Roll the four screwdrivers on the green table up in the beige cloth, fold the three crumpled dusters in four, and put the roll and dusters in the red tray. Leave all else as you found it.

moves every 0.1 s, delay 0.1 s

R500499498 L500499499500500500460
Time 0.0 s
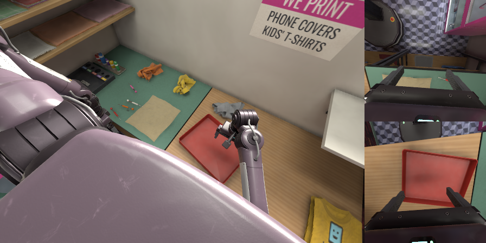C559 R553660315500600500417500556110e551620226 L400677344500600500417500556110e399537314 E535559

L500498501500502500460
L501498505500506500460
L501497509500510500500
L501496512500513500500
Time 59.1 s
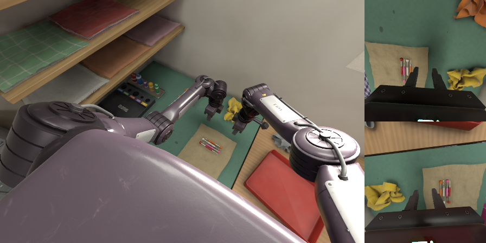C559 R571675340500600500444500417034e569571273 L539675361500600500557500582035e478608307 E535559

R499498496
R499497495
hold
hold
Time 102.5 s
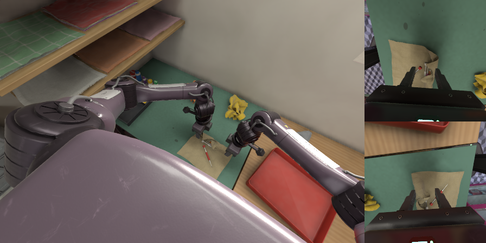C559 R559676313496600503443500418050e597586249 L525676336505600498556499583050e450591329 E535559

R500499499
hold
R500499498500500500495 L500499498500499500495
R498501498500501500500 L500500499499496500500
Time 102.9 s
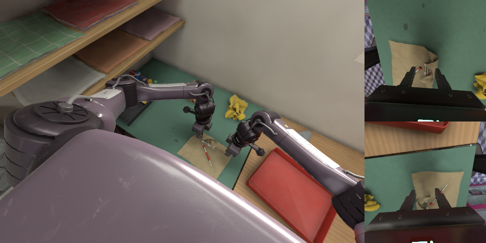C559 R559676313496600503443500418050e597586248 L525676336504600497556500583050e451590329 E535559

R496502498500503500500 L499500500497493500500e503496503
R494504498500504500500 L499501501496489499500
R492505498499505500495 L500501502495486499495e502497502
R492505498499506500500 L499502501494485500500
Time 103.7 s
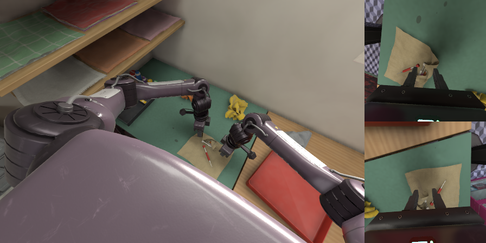C559 R553680312497600502432500427030e593589250 L524678338509598485523513597040e450590329 E535559

R493505498500506500496 L499502502495485500500
R492505498500506500500 L499502501494485500500
R492505497500506500500 L500501501494485499500
R493505497499506500500 L500501502495485499500
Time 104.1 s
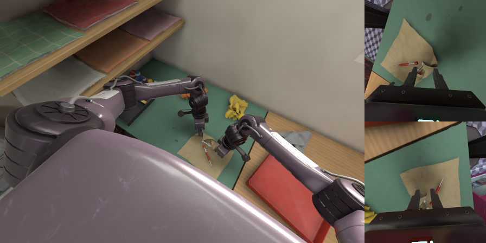C559 R550683312497600502425500434026e590591250 L524679340514597479500521598040e449591328 E535559

R493504498499506499500 L500502502495485500500
R492504498500506499500 L499502502494485500500
R493505498500506500500 L500501502494485499500
R493505498500506500500 L500502501495485499500
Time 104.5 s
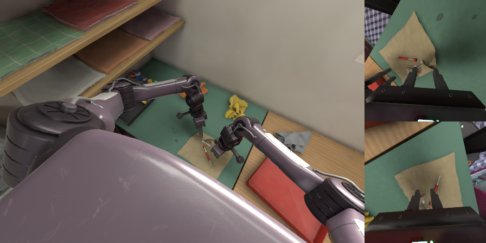C559 R546685311498600501419500441026e587593251 L524680341520595474477530593040e448593327 E535559

R492504498500506500500 L500502501495485499500
R492504498500506500500 L499501502494485500500
R493505498500507500500 L499502502494485500500
R493505498500507499500 L501502502495485499500
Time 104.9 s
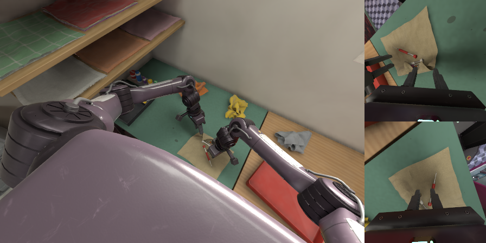C559 R543688311499600501414499449026e584595251 L524681343527592472457538582040e446594325 E535559

R493505497500506499500 L499502502495485499500
R492505497500506500500 L499501502495485500500
R492505498499506500500 L499501501494485500500
R493505498499506500500 L500501501494486499500
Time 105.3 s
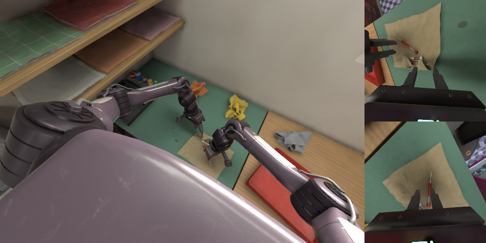C559 R540690310499600501409500458026e581597251 L524683344534589471440545566040e444596323 E535559

R494504498500506500500 L500502502495486499500
R494503498500504500500 L500501501496489500500
R496502498500502500500 L500500500498493500500
hold
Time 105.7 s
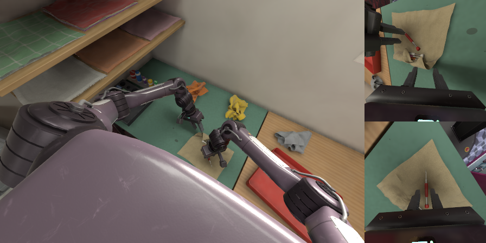C559 R537692310500600500406500465026e578598252 L524684345540587471429549550040e442598321 E535559

hold
L500499498500500500500
L500499498
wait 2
R500502498
R500505498500501500500
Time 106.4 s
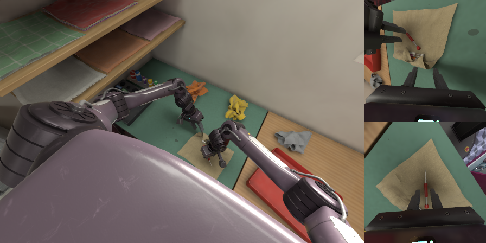C559 R537692310500600500406500465026e578599252 L524684345541587472428550549040e441598321 E535559

R499508499
R499510499
R499511499501501500500
R499511499
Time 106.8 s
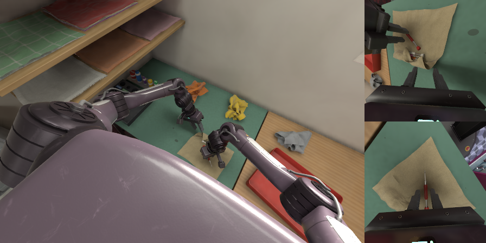C559 R536696310500600500406500466026e576599252 L524684345541587472428550549040e441598321 E535559

R499508499
R499504498
R500501498
hold
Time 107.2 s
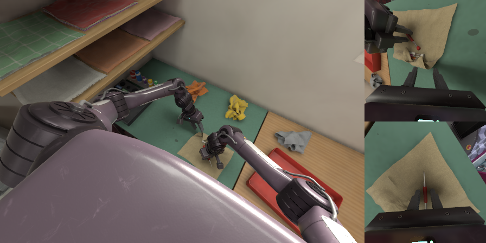C559 R536700310500600500406500467026e574600252 L524684345541587472428550549040e441598321 E535559

hold
R500499499500501500495
hold
hold
hold
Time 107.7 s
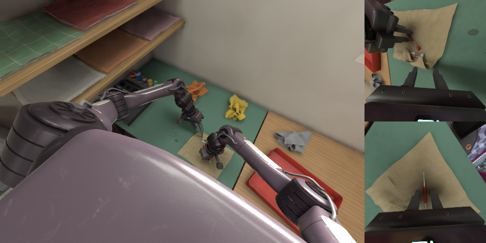C559 R536700310500600500405500467026e574600252 L524684345541587472428550549040e441598321 E535559

R500500498500500500495
hold
R500499499500500500495
hold
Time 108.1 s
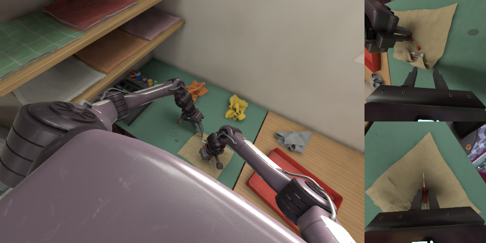C559 R536700310500600500405500468016e574600252 L524684345541587472428550549040e441598321 E535559

R501499499500500500497
hold
R500499498
hold
R500499498500500500497
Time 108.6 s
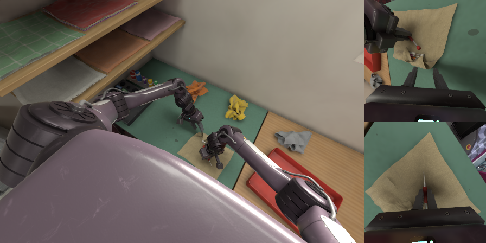C559 R536700310500600500405500468009e574600252 L524684345541587472428550549040e441598321 E535559

hold
hold
L501501498499500498495
L501504496498500496500
L502507495497500495500
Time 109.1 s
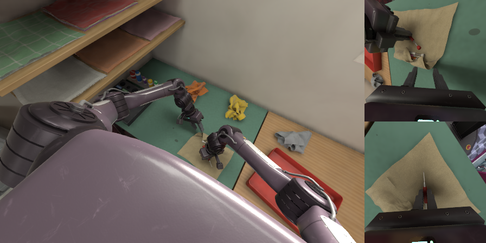C559 R536700310500600500405500468009e574600252 L524684345543586471429552548040e441598321 E535559

L503509494496500495495
L504510494496500495500
L506509494497500495495
L506509494498500495500
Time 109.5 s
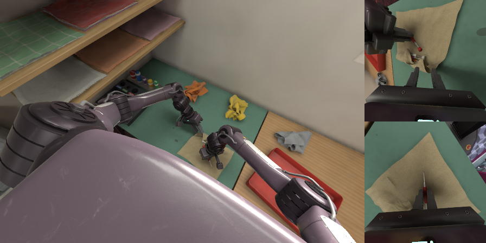C559 R536700310500600500405500468009e574600252 L526689343549580466434560545027e444600320 E535559

L505509493498500496500
L505509494
L506508495
L508507494500500500500
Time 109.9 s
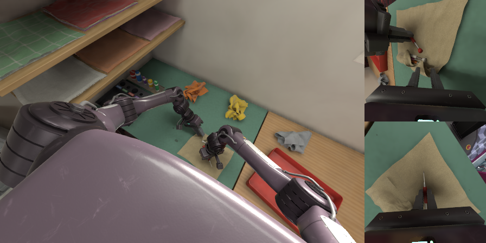C559 R536700310500600500405500468009e574600252 L528693341553577464437564544026e448602319 E535559

L509505492
L509502491
L509500492
L507499494
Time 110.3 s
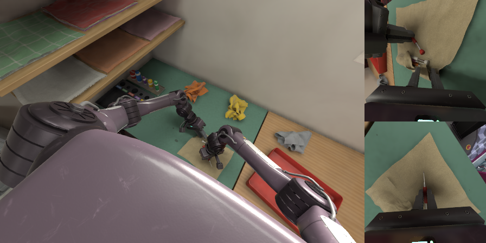C559 R536700310500600500405500468009e574600252 L532696339553577464437564543026e451603318 E535559

L505499495
hold
hold
hold
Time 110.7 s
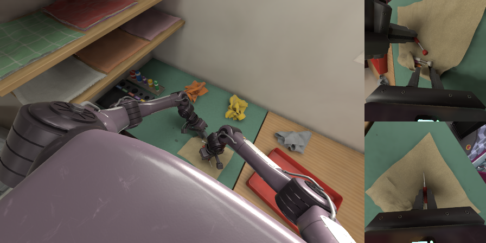C559 R536700310500600500405500468009e574600252 L534696337553577464437564543026e452604317 E535559

L499499499500500500496
hold
hold
hold
hold
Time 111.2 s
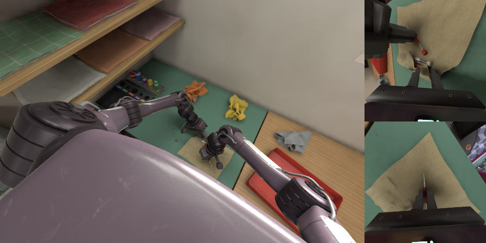C559 R536700310500600500405500468009e574600252 L533696338553577464437564543026e452604317 E535559

L501499498500500500496
hold
L500499498500500500496
hold
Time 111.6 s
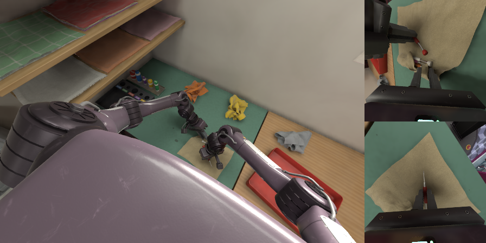C559 R536700310500600500405500468009e574600252 L534696337553577464437564543018e452604317 E535559

L500499499500500500496
hold
L500498498501500500497
hold
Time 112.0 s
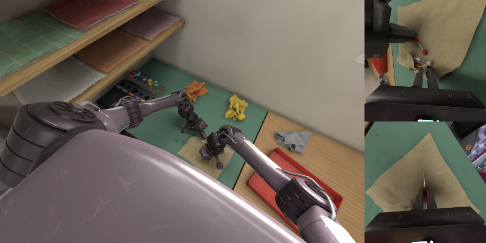C559 R536700310500600500405500468009e574600252 L534696338553577463437564543010e453604317 E535559

L499499498500500500497
hold
hold
hold
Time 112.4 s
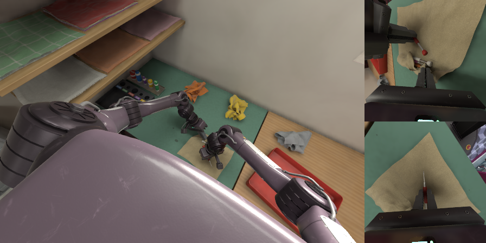C559 R536700310500600500405500468009e574600252 L534696337553577464437564543001e452604317 E535559

hold
R500498499501498500500 L499497501500500500506
R500496499501497500500 L497494503
R500494499500496500500 L496492506
R500492499500494500500 L495491507
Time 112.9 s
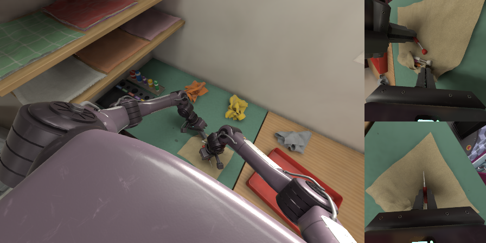C559 R536700310500600500406500465009e574600252 L533695338553577464437564543001e452603318 E535559

R500492500500493500500 L494491507
R501493500500493500500 L494491507
R500494500500492500500 L494493508
R499495500500491500500 L494494509
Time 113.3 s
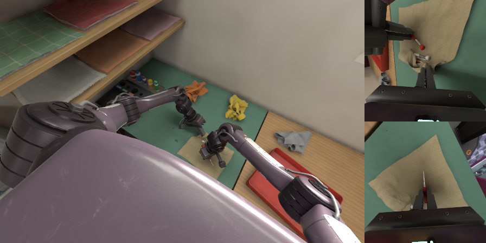C559 R536697311500600500410500456009e575599253 L530691342553577464437564543002e450601319 E535559

R498496501500490500500e498493509 L494495510
R499497502500489500500 L494495510
R499497503500489500500 L493496510
R498497503500489500500 L494496510
